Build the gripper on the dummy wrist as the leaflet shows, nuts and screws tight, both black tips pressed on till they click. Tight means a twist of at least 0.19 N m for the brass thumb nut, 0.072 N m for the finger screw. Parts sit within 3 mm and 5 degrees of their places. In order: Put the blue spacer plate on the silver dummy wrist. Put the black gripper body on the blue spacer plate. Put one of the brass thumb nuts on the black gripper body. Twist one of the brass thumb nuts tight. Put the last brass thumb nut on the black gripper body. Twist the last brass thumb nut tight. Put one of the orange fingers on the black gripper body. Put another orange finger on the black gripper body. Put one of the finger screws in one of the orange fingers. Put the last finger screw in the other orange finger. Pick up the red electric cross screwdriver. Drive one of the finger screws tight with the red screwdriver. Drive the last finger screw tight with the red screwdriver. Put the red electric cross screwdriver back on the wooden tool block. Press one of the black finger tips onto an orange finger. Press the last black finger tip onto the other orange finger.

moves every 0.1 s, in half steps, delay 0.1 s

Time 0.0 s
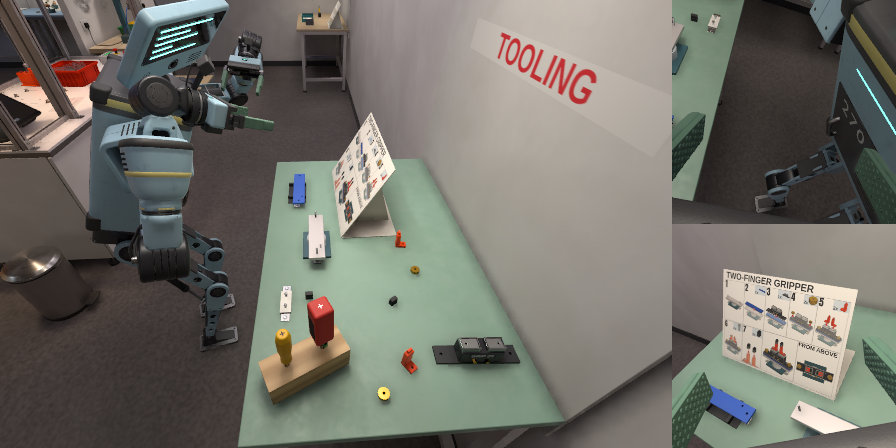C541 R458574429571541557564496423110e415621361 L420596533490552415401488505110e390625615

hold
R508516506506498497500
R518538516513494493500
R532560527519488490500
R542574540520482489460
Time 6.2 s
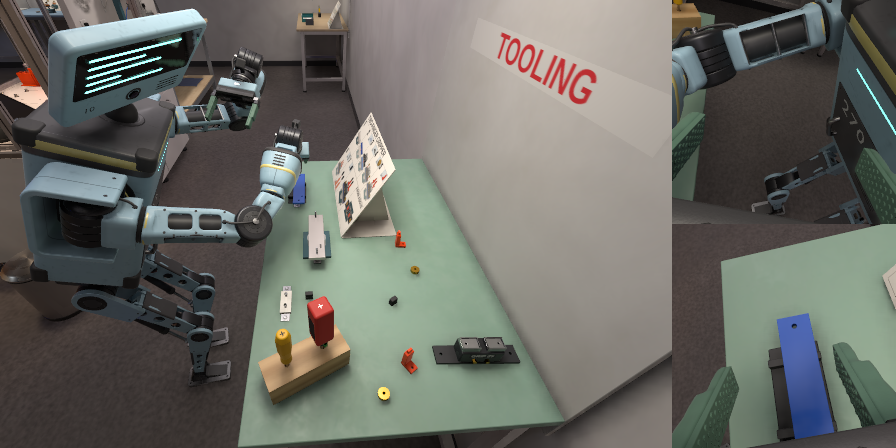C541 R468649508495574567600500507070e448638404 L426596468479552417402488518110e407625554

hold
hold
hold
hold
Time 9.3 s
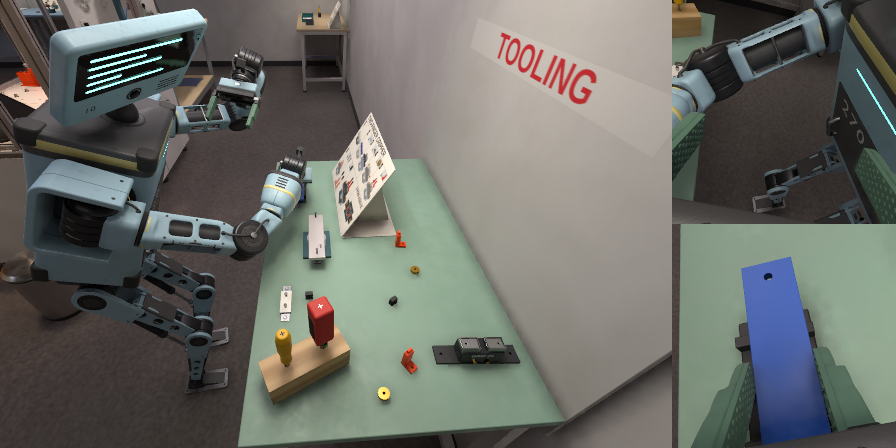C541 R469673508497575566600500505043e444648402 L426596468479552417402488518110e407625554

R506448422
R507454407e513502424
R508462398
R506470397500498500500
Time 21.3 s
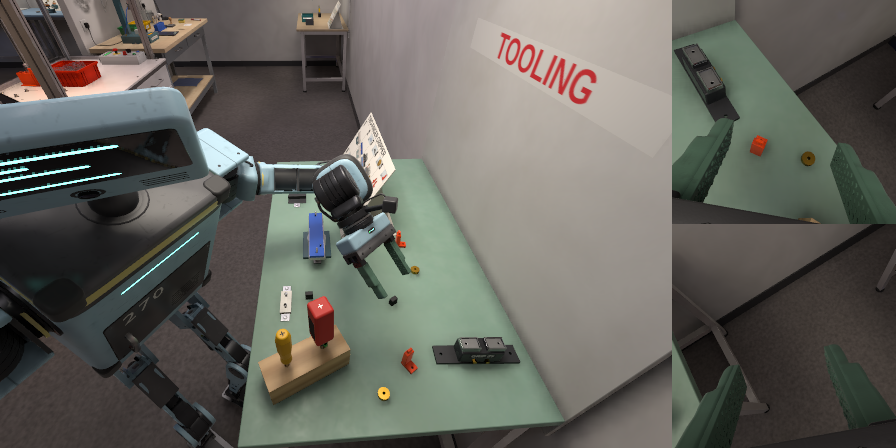C541 R447603241561577479468500405058e366613221 L533623346553567448433496426072e509624441

L550522494501482501500
L569532491503474503500
L581538492504468501500
L585540490504466501500
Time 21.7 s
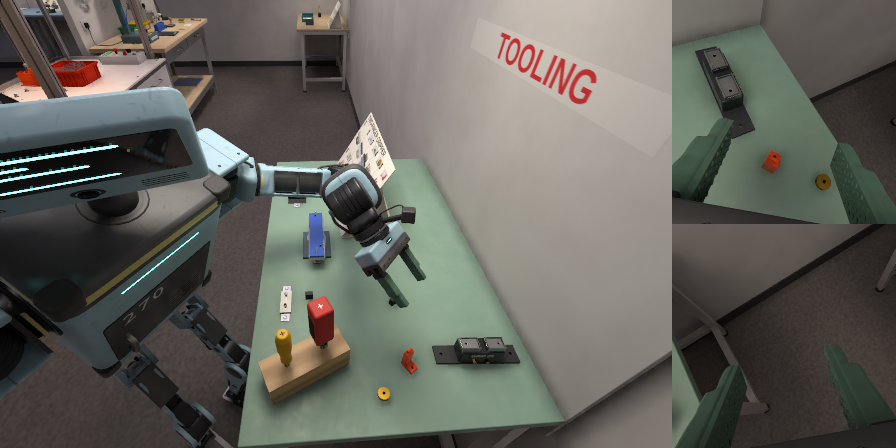C541 R447603241561577479468500405058e366613221 L547630344560569460448497415072e510627435

L586540492501466501500
L586540492501466501500
L586540492504468501500
L585540490503468503500
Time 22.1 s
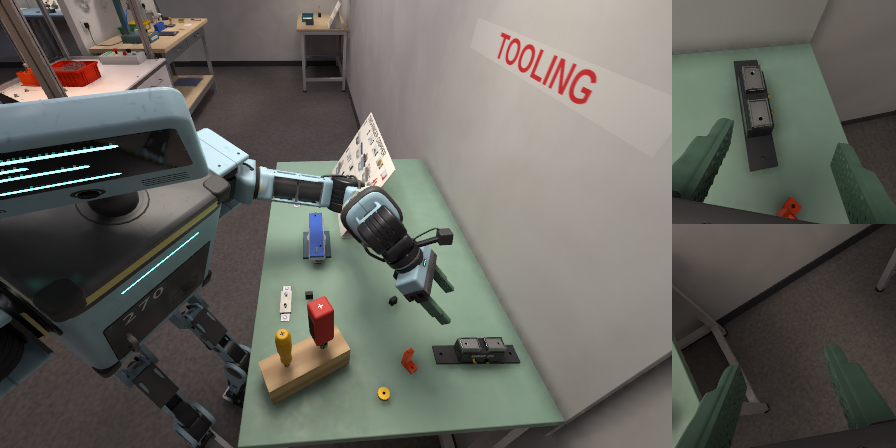C541 R447603241561577479468500405058e366613221 L564638343566571476468498405072e511628427

L584538492501466501500
L577536493501468501500
L568532493501472501500e501480443
L552524494501480501500e502472456
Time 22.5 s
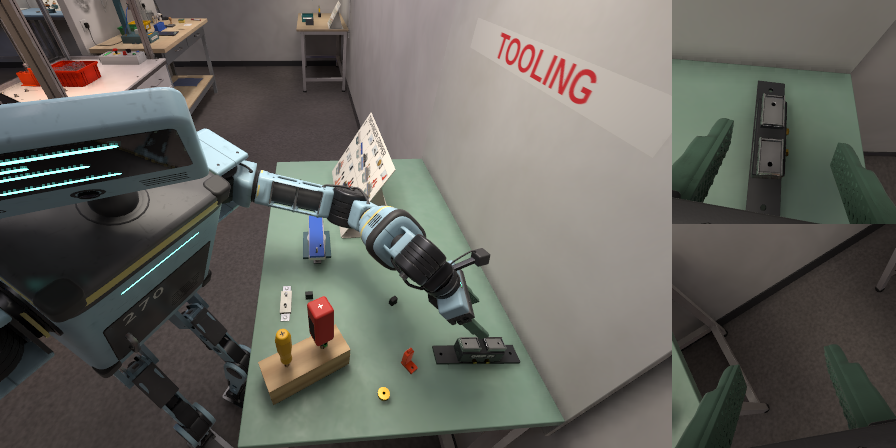C541 R447603241561577479468500405058e366613221 L581647341568573494491499400072e512628414

L535516496500486500500e502480468
L520510498500492500500
L509502497
hold
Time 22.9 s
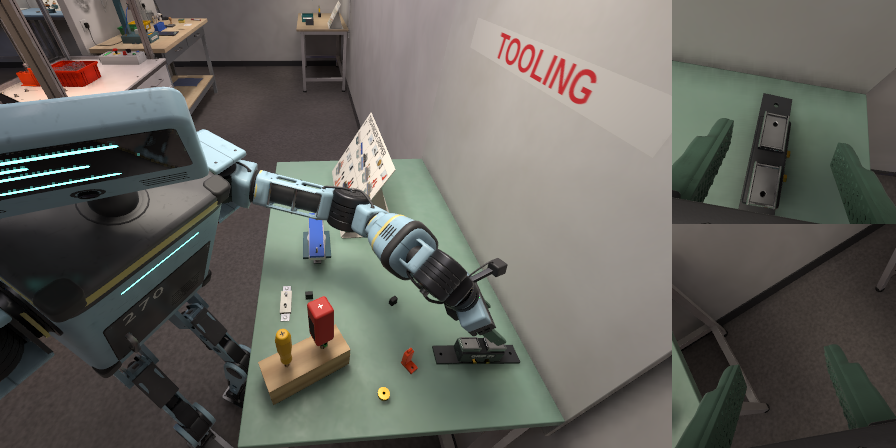C541 R447603241561577479468500405058e366613221 L588650341568573501501500400072e512624406

hold
L504526501500498500500e501498501
L510552502e499504501
L514566503
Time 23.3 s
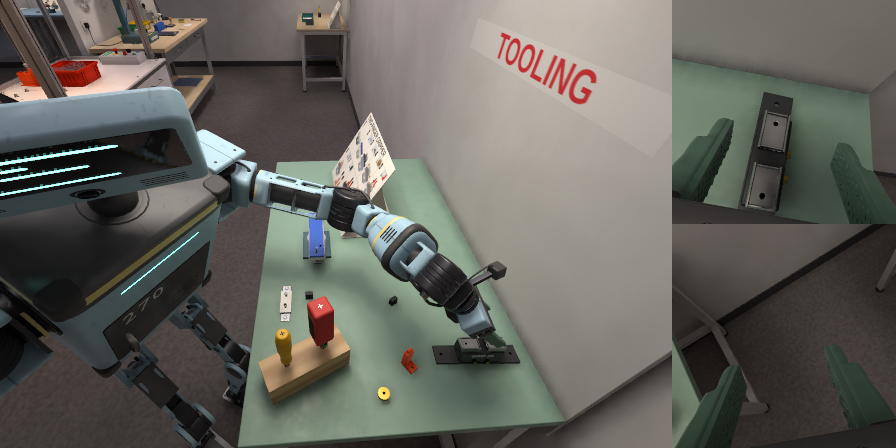C541 R447603241561577479468500405058e366613221 L589654341568573501502500400072e512624406

L513570502500500500500
L507566502
L504550499
L501544499500500500500e497510494
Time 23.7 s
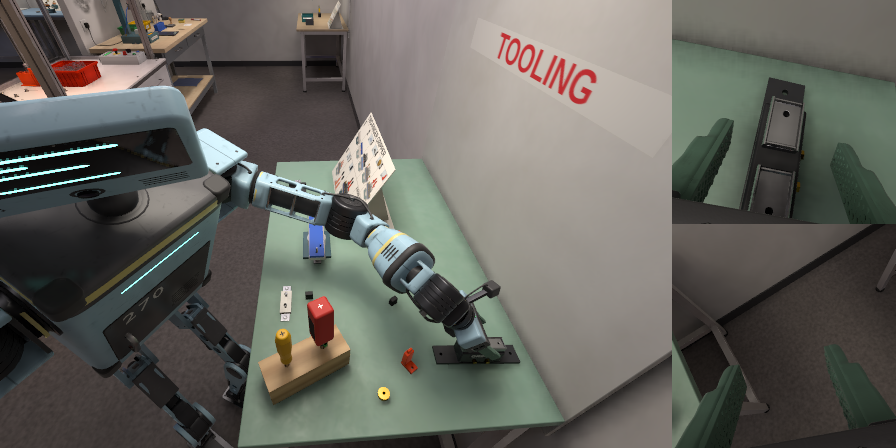C541 R447603241561577479468500405058e366613221 L591669341568573502502500400072e511630404

L500544500e500502497
L500540500
L501536501
L500522500
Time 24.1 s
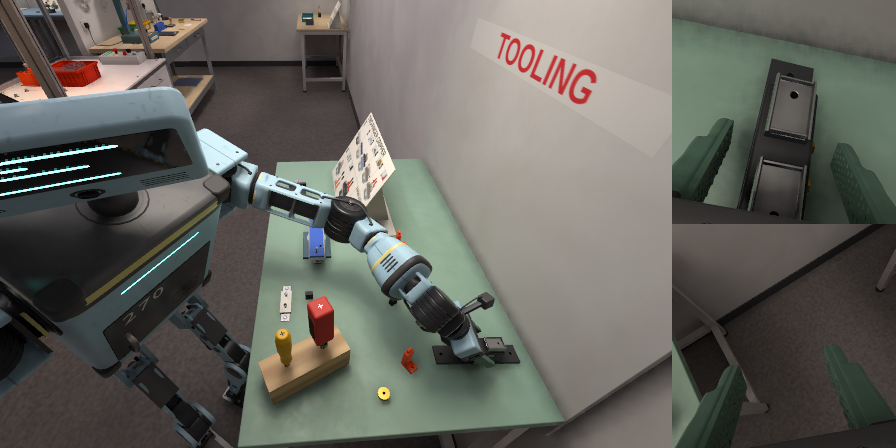C541 R447603241561577479468500405058e366613221 L591677341568573502502501400072e510631404

hold
hold
L499498501500500500460
L500500500500500500460
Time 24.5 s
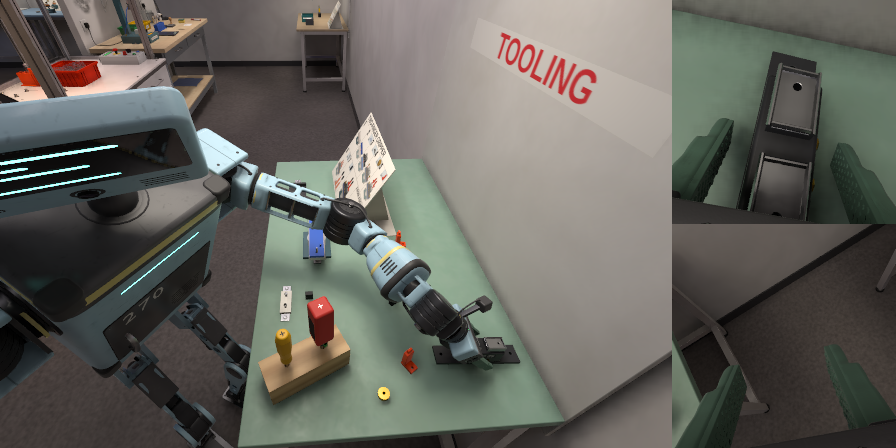C541 R447603241561577479468500405058e366613221 L591679341568573502502500400071e510632403

L500500500500500500460
L500500500501500501460
L500500500500500500490
L500500500500500500490
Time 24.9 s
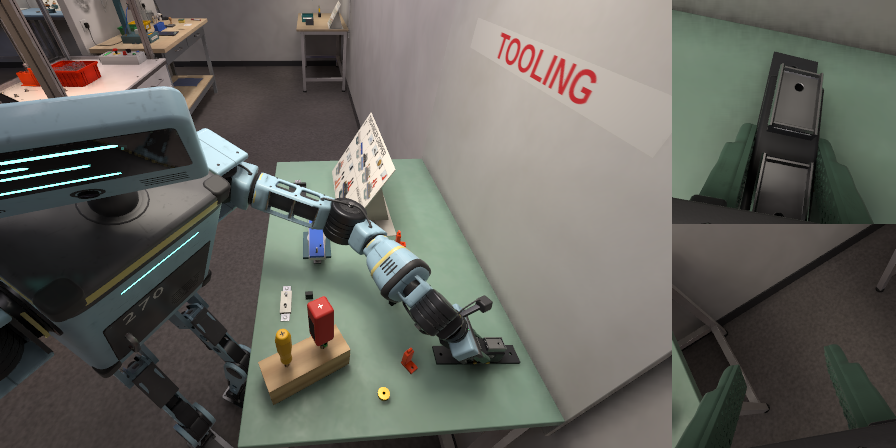C541 R447603241561577479468500405058e366613221 L591679341568573502502501400040e510632403

L500500500500500500490
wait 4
L500474500
L499450499500504500500
L492438494500514500500
L480446494500524500500
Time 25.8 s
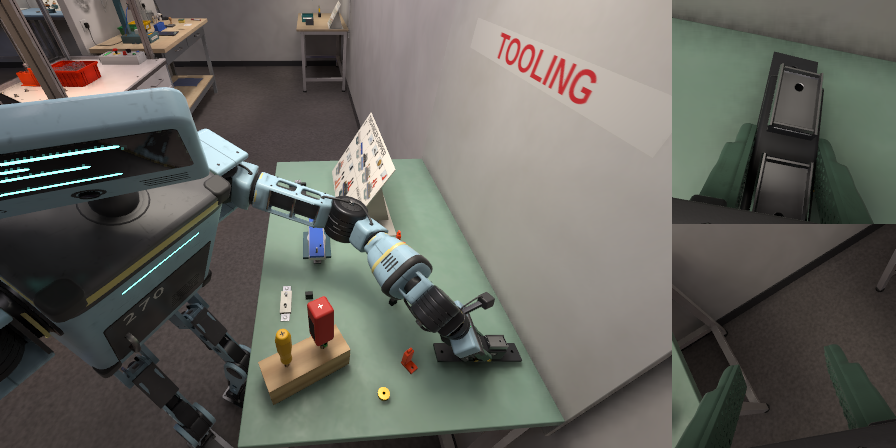C541 R447603240561577479468500405058e366613221 L591674341568573501501501400040e511630405

L475452491500532497500
L470458490499536499500
L465462487500536500500
L462460487500536500500
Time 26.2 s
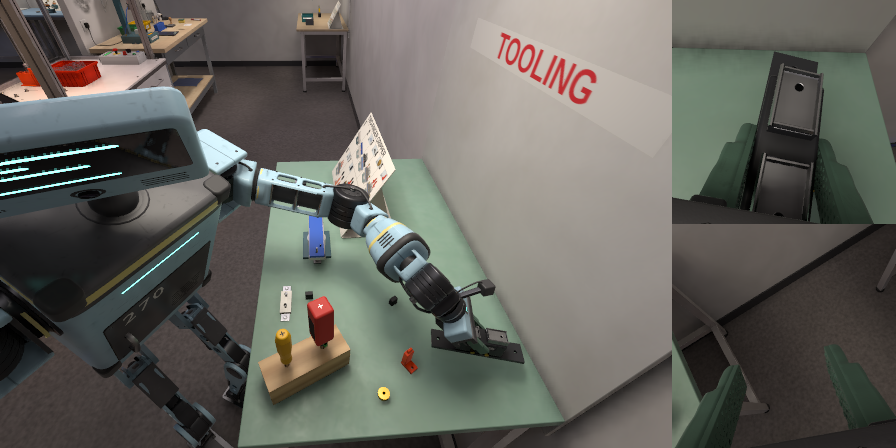C541 R447603241561577479468500405058e366613221 L585663339566574484475501403040e512626417

L458462485499538499500
L456464486499538499500
L455464485500536500500
L455464485500536500500
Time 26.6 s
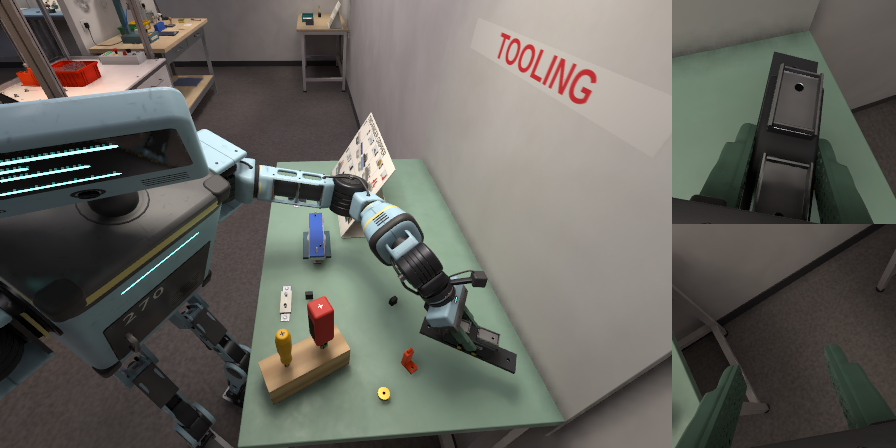C541 R447603241561577479468500405058e366613221 L576656336558573466449500414040e512624425

L451462484499538499500
L447462485499538499500
L444462485500536500500
L444464485500536500500e500482520
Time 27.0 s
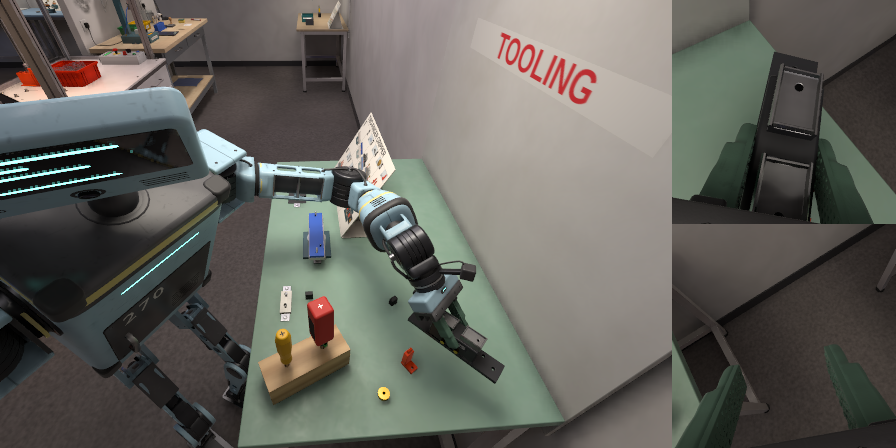C541 R447603241561577479468500405058e366613221 L567649332548573452429500430040e512622430

L439464483500538500500
L435464485500538500500
L431462483499536499500
L428462483499536499500
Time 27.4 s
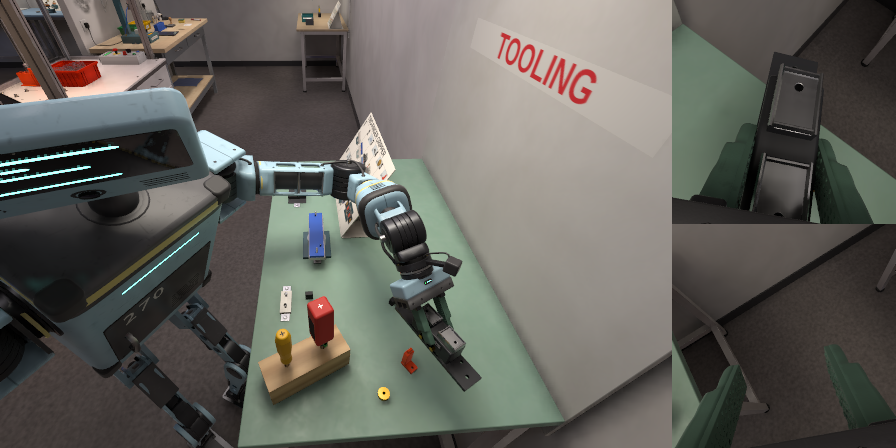C541 R447603241561577479468500405058e366613221 L552641328530573439410500455040e512619433

L428462483500536500500
L431464483500532500500
L442472486500526500500
L458480491500518500500
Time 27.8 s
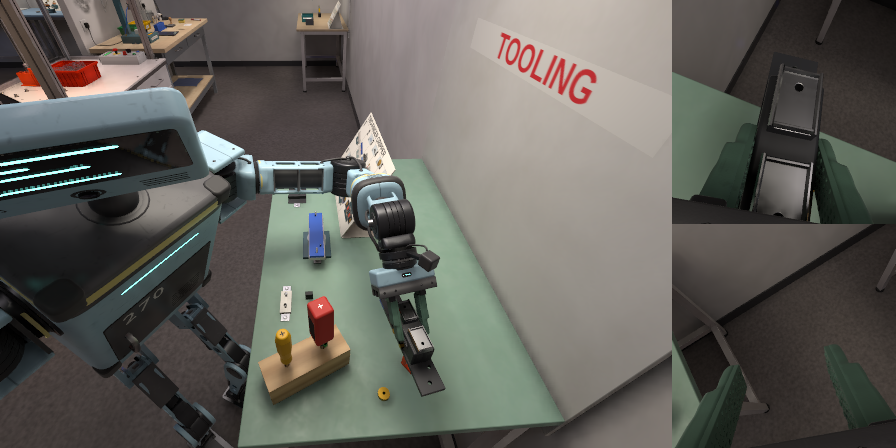C541 R447603241561577479468500405058e366613221 L537634324514573433402500480040e512617433

L477488494499510501500
L493494498
L499496501500500500500
hold
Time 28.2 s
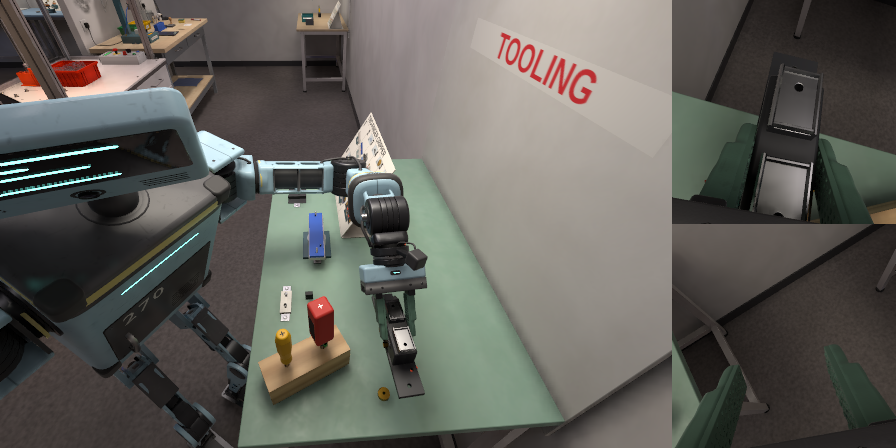C541 R447603241561577479468500405058e366613221 L532632323509573433401500486040e512617432

B499500501
L500498500 B495503507
B488508520
B480513534
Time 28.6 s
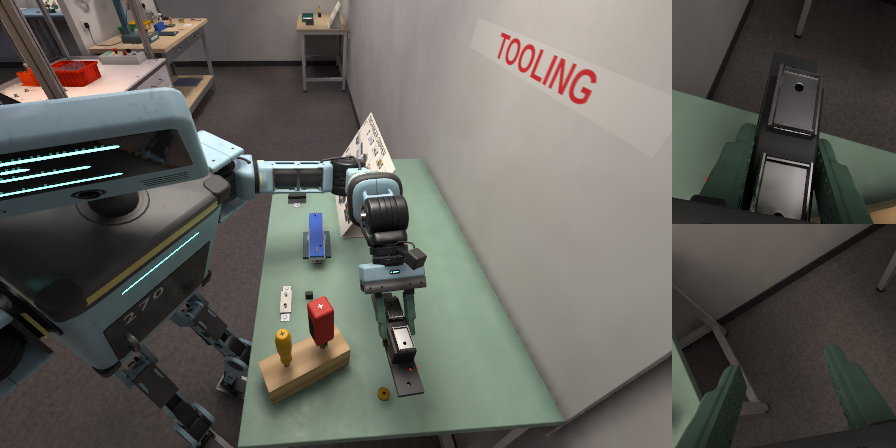C541 R448604241561577480468500405058e367613222 L532632325510574433401500485040e511617434

B471517547
B464520557
B460522565
B457523570
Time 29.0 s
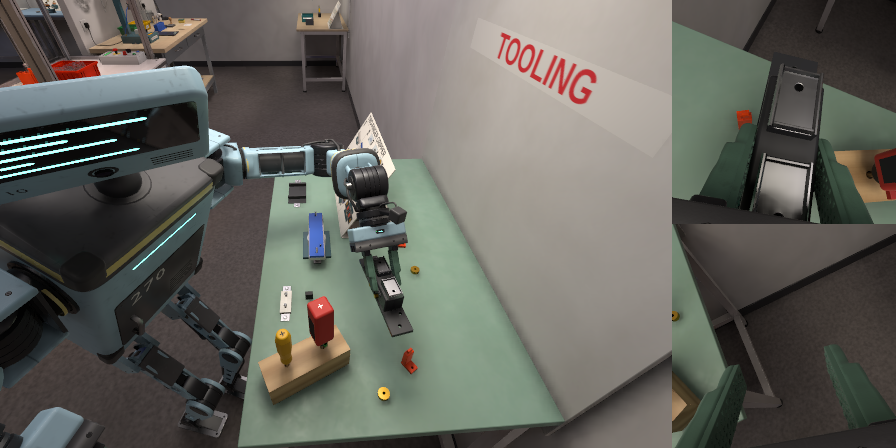C541 R458603266563577490484500401058e383613236 L528632362521573435405500469040e486617471

B455524572
B456524571
B459523567
B464521560
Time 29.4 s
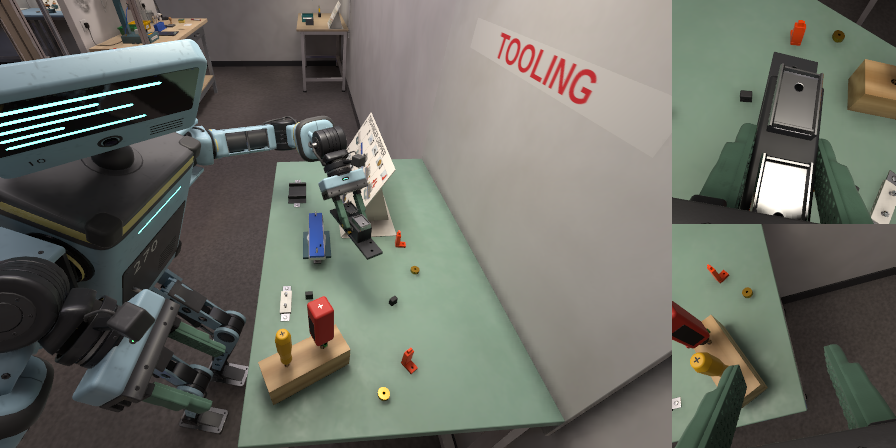C541 R465603302564577503506500400058e399613255 L512632411534573441414500449040e448617507

B469517551
B476513539
B485509526
B494504512
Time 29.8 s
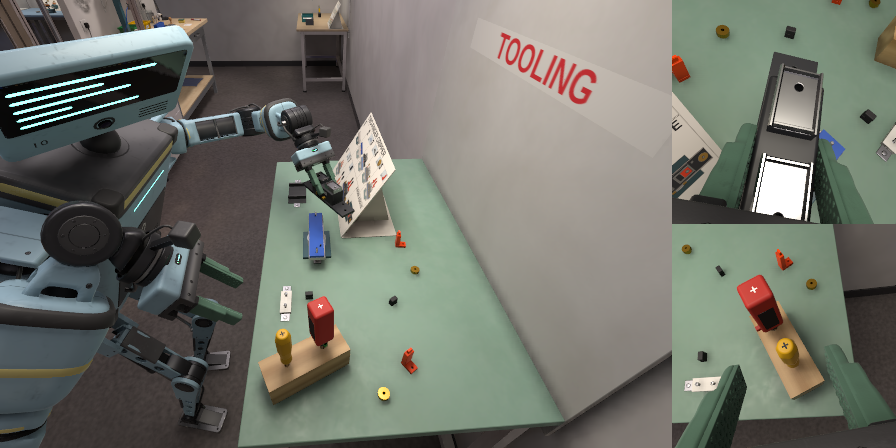C541 R465603324563577512519499402058e405613266 L498632438542573446421500438040e427617522

hold
hold
hold
hold
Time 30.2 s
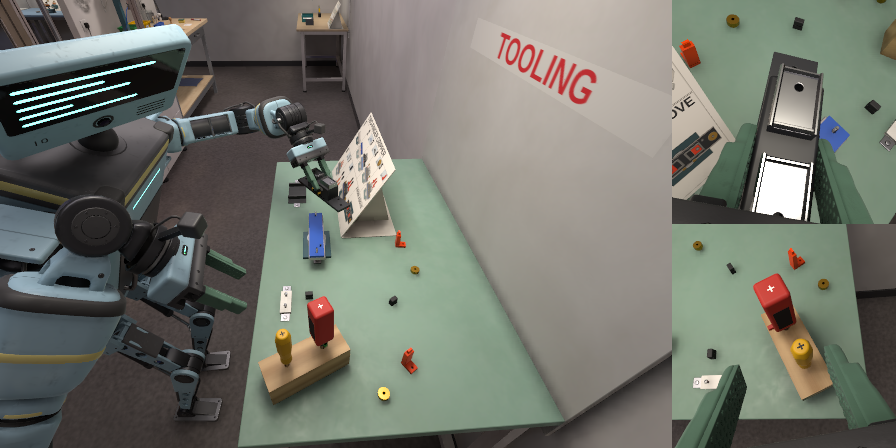C541 R466603327563577513521500402058e406613268 L496632441543574447422500437040e423617524

hold
hold
hold
hold
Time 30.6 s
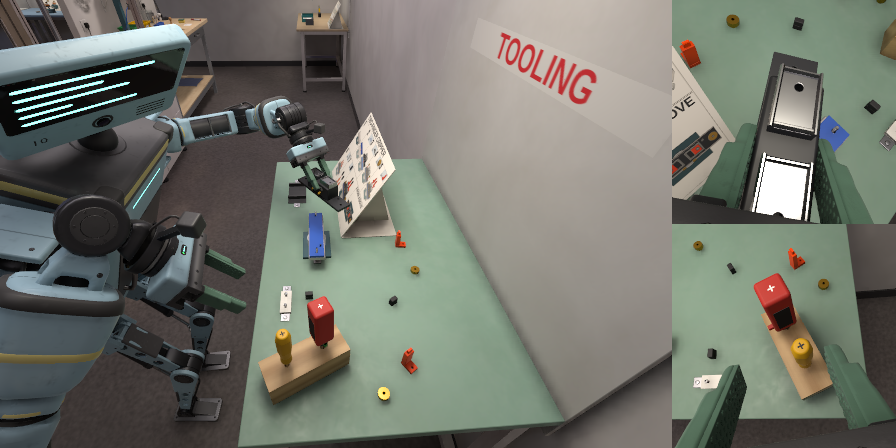C541 R466603327563577513521500402058e406613268 L496632442543573447422500437040e423617524

hold
L489504491500510500500
L476514481500520500500
L468522473499526499500
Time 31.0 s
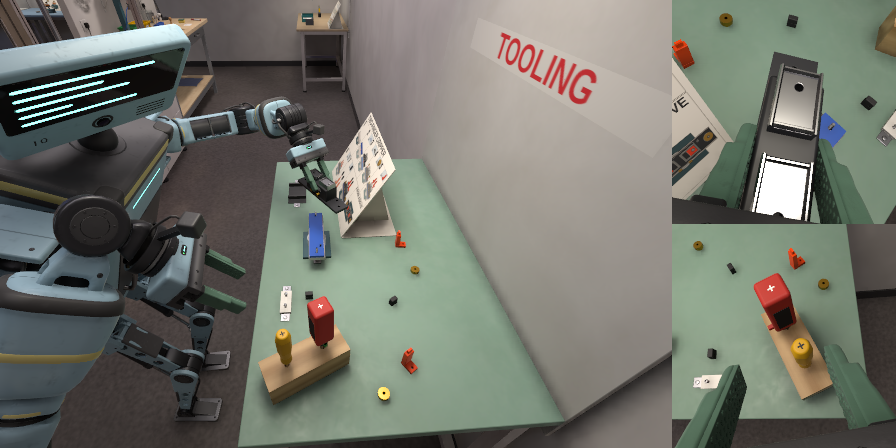C541 R466603327563577513521500402058e406613268 L493634440539574444418500443040e423618524

L462524470499530499500
L460524467500532500500
L460524467500532500500
L461526465500532500500
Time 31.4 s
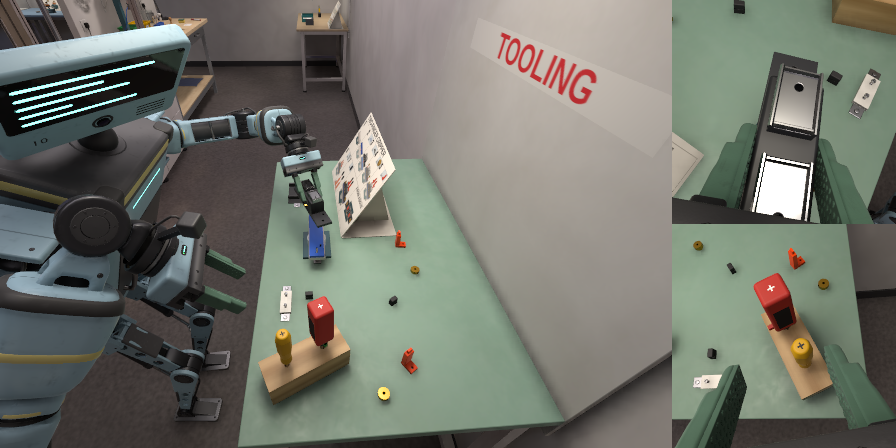C541 R466603327563577513521500402058e406613268 L486639433527573437408500461040e423621523

L460526467500534500500
L462524470500532500500
L467522474500528500500
L472516480499522499500
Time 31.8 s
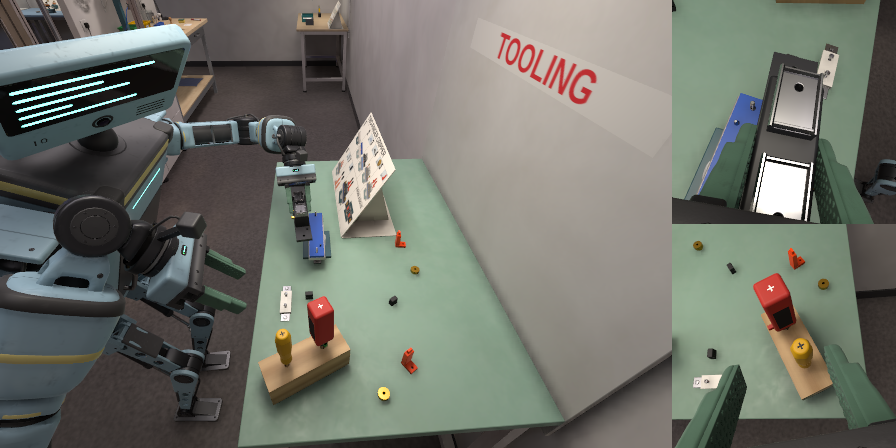C541 R466603327563577513521500402058e406613268 L477646425509573432401500487040e425626520

L480510485499516499500
L489504494
hold
hold
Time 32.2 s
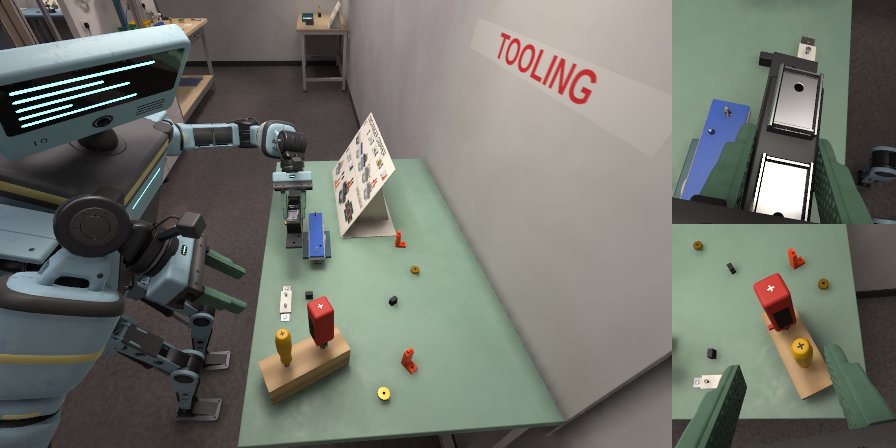C541 R466603327563577513521500402058e406613268 L474648423504573432400500494040e425628519

L500496500
hold
hold
hold
L499496499
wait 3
L522508515
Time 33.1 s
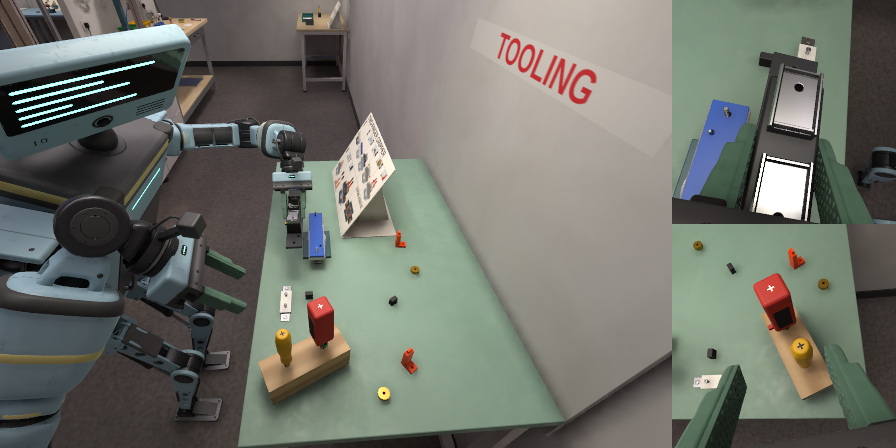C541 R466603327563577513521500402058e406613268 L474648423504573432400500494040e425628519

L545520529497498500500
L556526538
L556528538496496499500
L542526526
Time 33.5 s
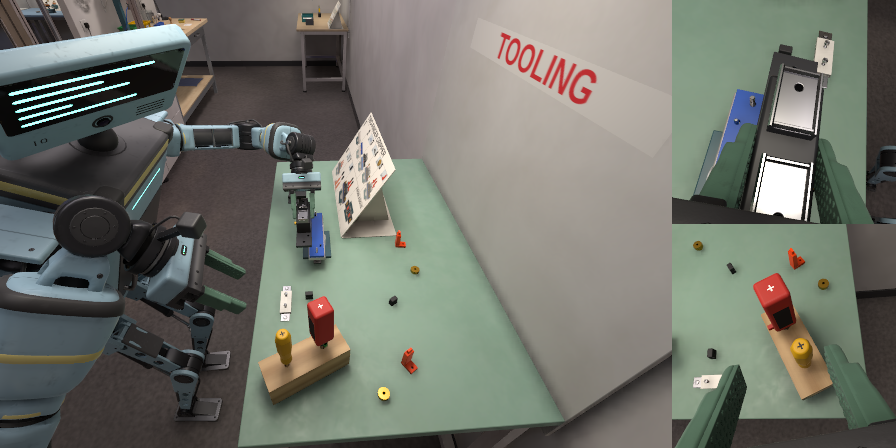C541 R466603327563577513521500402058e406613268 L482652428505572431400500494040e425630518

L522524515
L508514506
L503506503
hold
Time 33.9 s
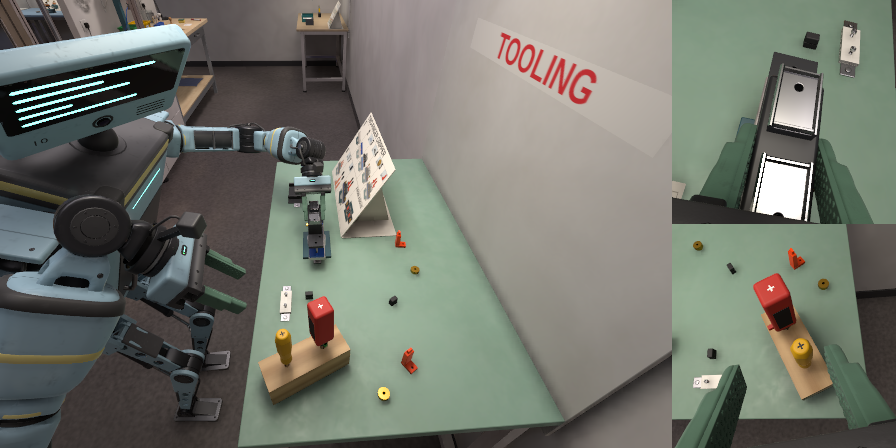C541 R466603327563577513521500402058e406613268 L488657432506571430400501492040e425632517

L499498501
hold
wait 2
L500498500499498499500
L499500499
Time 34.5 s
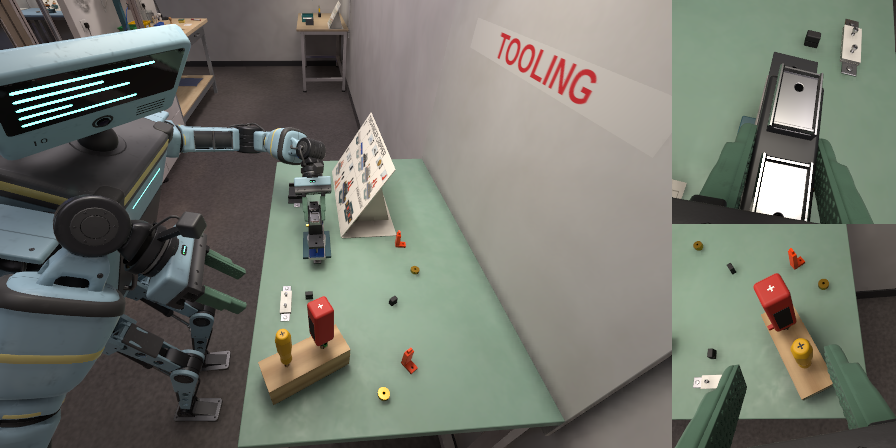C541 R466603327563577513521500402058e406613268 L488658432506571430400501492040e425632517

L499504499
L500506500
L500508500
L499508501
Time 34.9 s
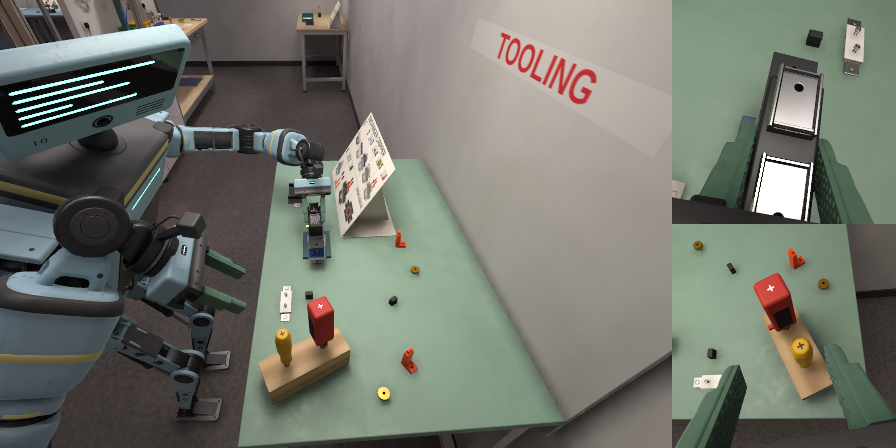C541 R466603327563577513521500402058e406613268 L489659432507571430400501491040e424633517

L499512501
L500514503
L501498501500500500500
hold
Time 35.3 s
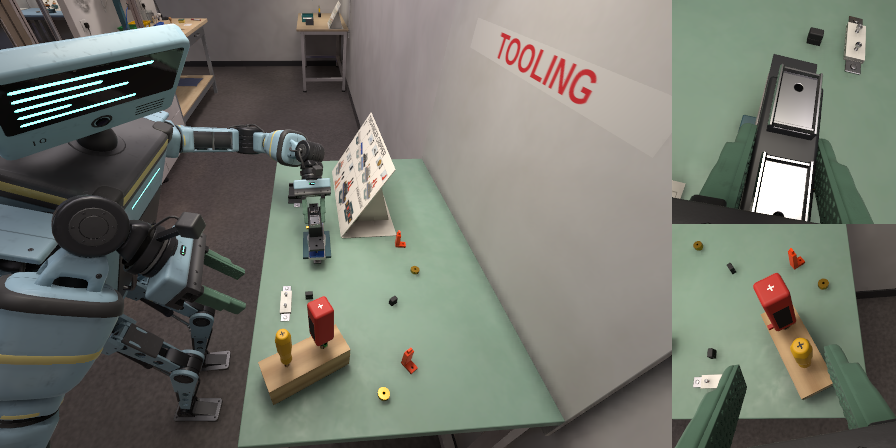C541 R465603327563577513521500402058e406613268 L488659432507571430400502492040e424633517

hold
hold
hold
hold
L500496503
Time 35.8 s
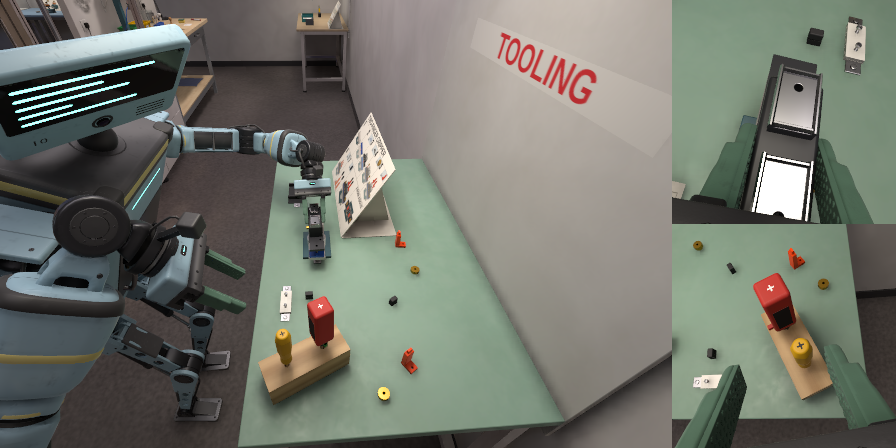C541 R466603327563577513521500402058e406613268 L489659432507571430400502492040e424633517

L499492501499498501500
L497488503
L497486500500500500500
hold
L499494499
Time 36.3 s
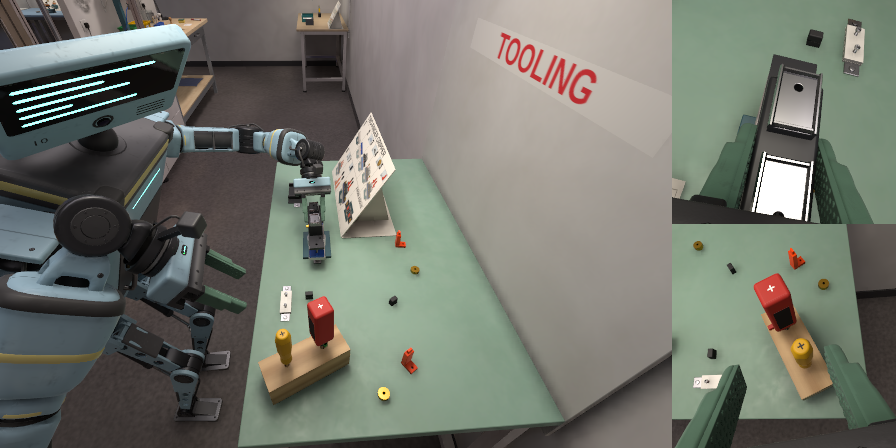C541 R466603327563577513521500402058e406613268 L488658432507571430400501491040e424633518

hold
hold
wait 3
L500500500
L500504500
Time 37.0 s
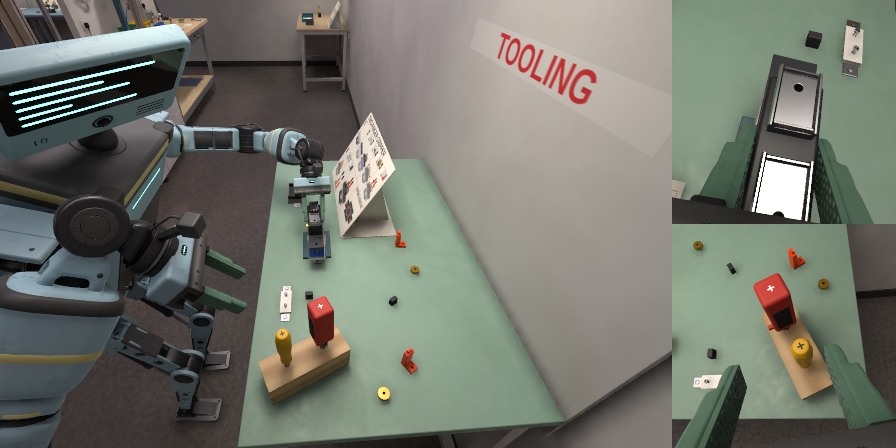C541 R466603327563577513521500402058e406613268 L488658432507571430400501491040e424632517

L500508500
L500508500
L499508501
L499510501
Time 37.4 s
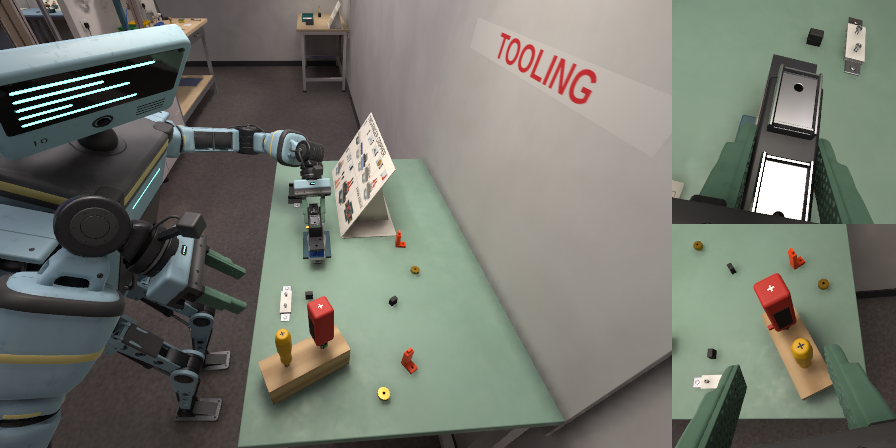C541 R466603327563577513521500402058e406613268 L488659432507571430400501491040e424633517

L499514501
L501498501500500500500
hold
hold
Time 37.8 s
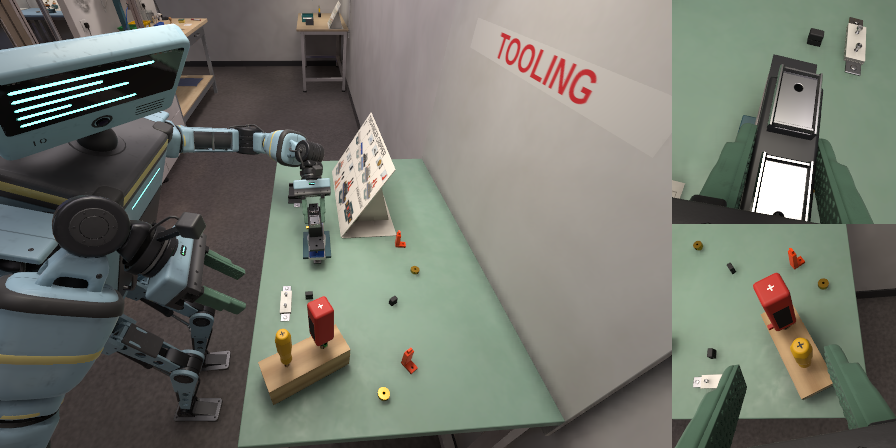C541 R466603327563577513521500402058e406613268 L488659432508571430400502491040e424633517

L499498501
hold
hold
hold
L500498503500502503500
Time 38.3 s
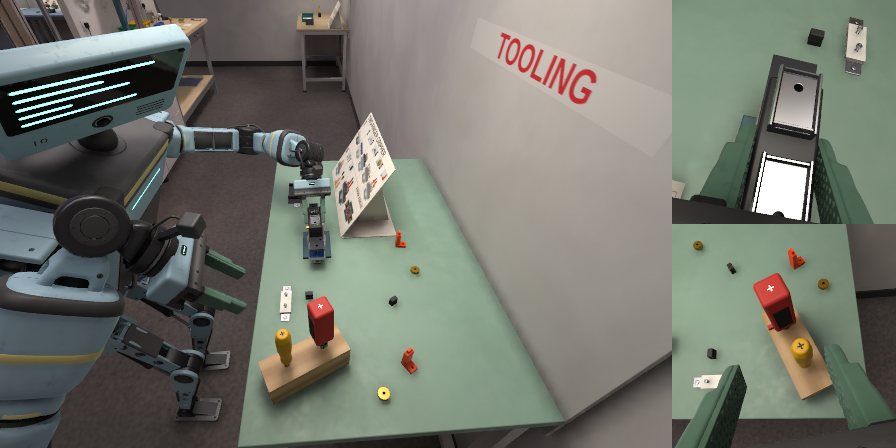C541 R466603327563577513521500402058e406613268 L489659432508571430400502491040e424633517

L501500501
L501500504500500500500
hold
L499500504
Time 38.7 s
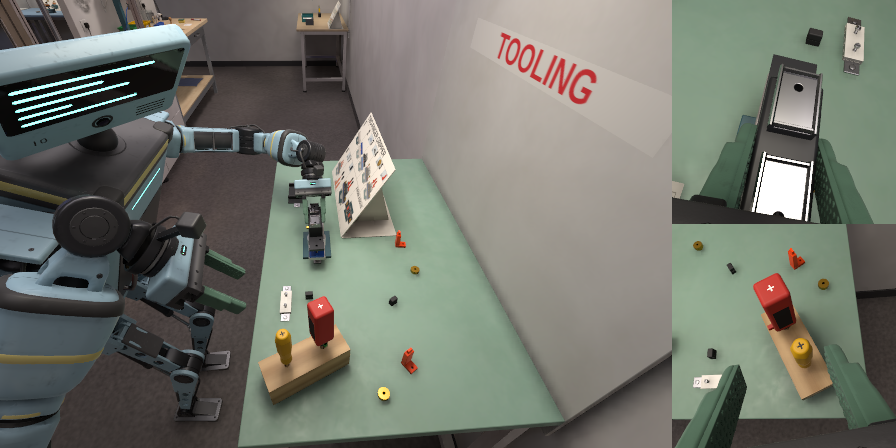C541 R466603327563577513521500402058e406613268 L489659432507571430400501492040e424633517

L496500501
hold
L496500499
hold
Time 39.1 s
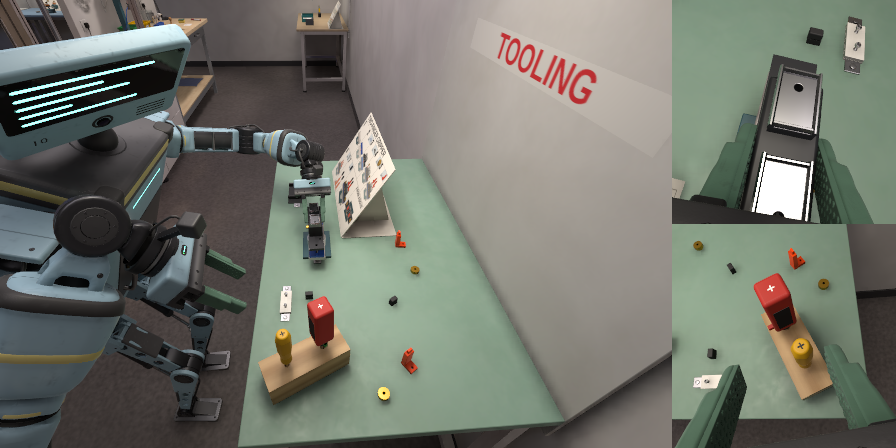C541 R466603327563577513521500402058e406613268 L488659433507571430400501491040e424633518

L497500497
L499500496
L500500494
L503500494
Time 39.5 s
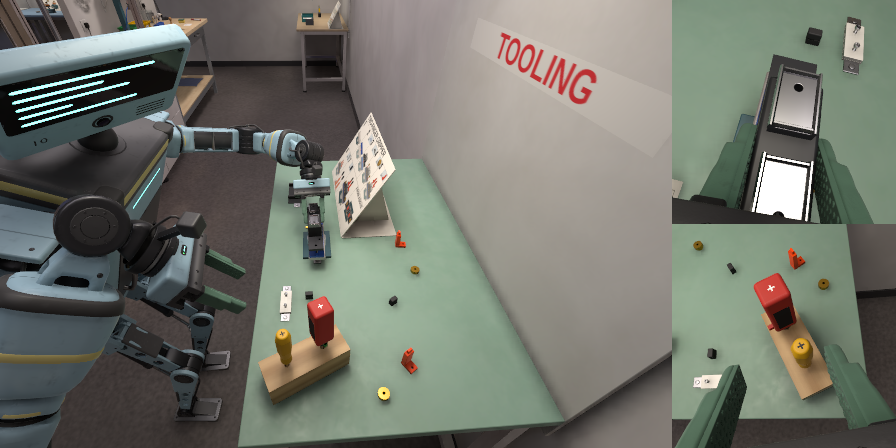C541 R466603327563577513521500402058e406613268 L488659432507571430400501491040e424633518

hold
L504500499
L504500501
L503498503
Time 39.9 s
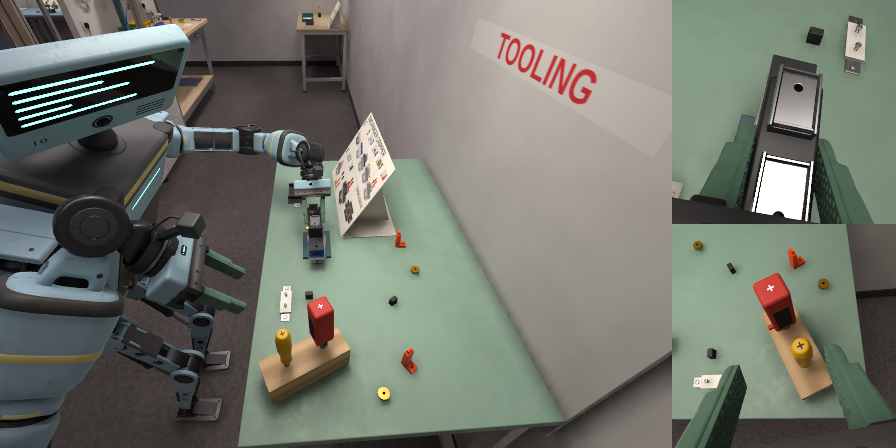C541 R466603327563577513521500402058e406613268 L489660432507572431400501491040e425633517

L501498504
L499498504
L497498503
hold
hold
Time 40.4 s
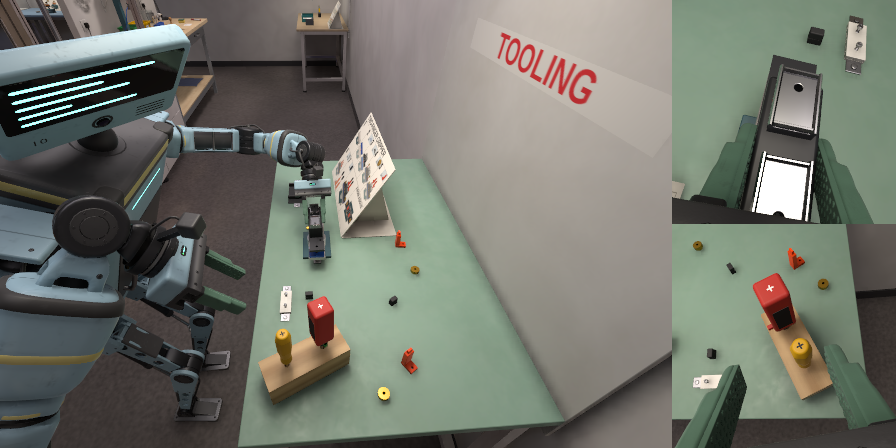C541 R466603327563577513521500402058e406613268 L489660432507571430400502491040e425633517

hold
L497500503
L496504504
L497508506497500503500
L497512506497500503500
L497518506
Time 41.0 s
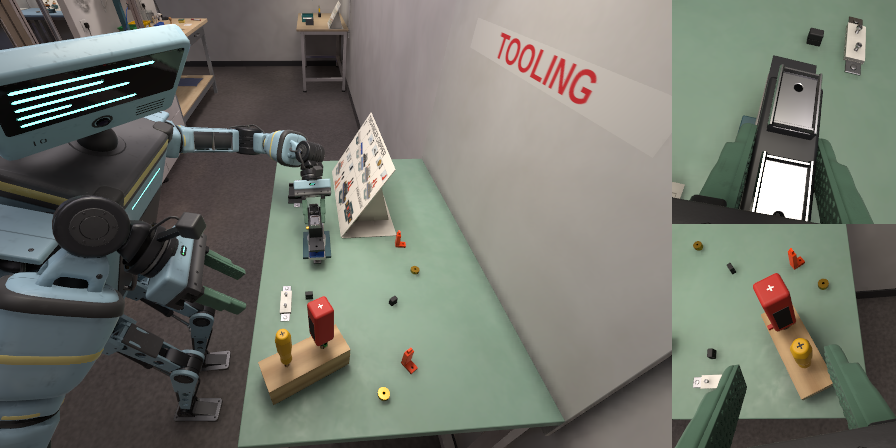C541 R465603327563577513521500402058e406613268 L488660432507571430400502492040e424634517

L497520506
L498522507500500503490
L497524508499500504490
L500498503500500500490
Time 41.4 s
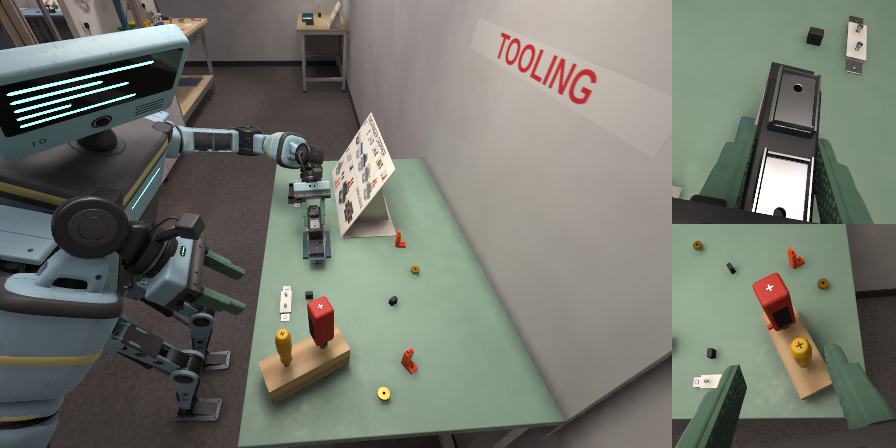C541 R465603326563577513521500402058e406613268 L488661431508570429400502492040e424634517

hold
hold
hold
hold
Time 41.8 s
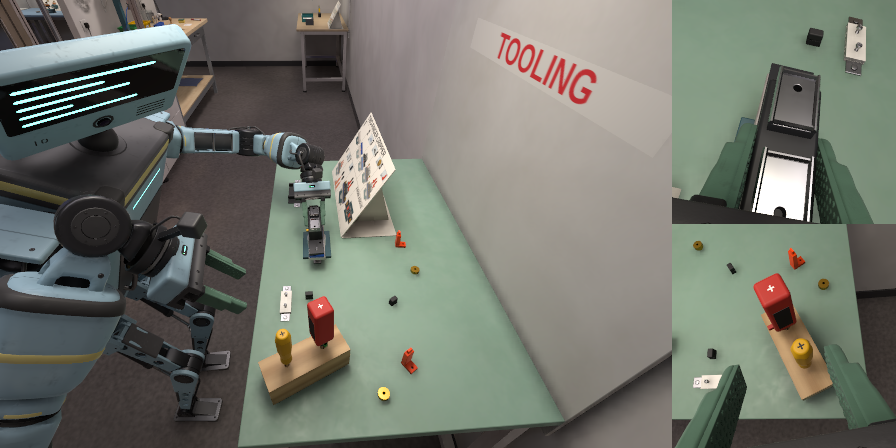C541 R466603327563577513521500402058e406613268 L488661431507570429400502492040e424635517

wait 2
L501498507501500501500
L500500511503498503500
L501504513
L501510513
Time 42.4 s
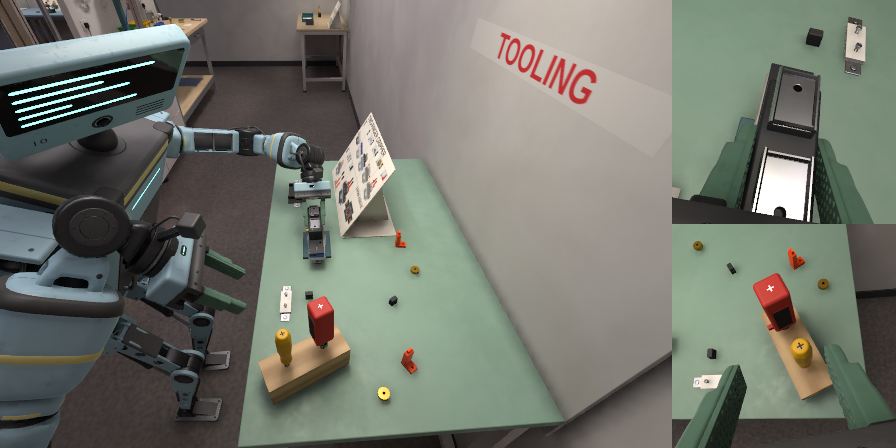C541 R466603327563577513521500402058e406613268 L488661431507570429400502492040e424635517

L500514511
L500518511
L501524513
L501528513
